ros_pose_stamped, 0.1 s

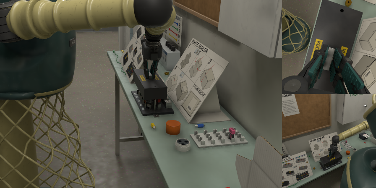R 489 190 1002, -10 22 -97, 92 39 0, 16. Camera 741 -1325 1532, -17 91 -38, 98 20 2
pose: {position: {x: 0.4888, y: 0.1895, z: 1.0024}, orientation: {x: -0.546, y: -0.828, z: -0.066, w: 0.104}}
gripper: {position: 0.0156}

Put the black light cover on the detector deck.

pose: {position: {x: 0.4890, y: 0.1893, z: 0.9753}, orientation: {x: -0.546, y: -0.828, z: -0.067, w: 0.104}}
gripper: {position: 0.0003}
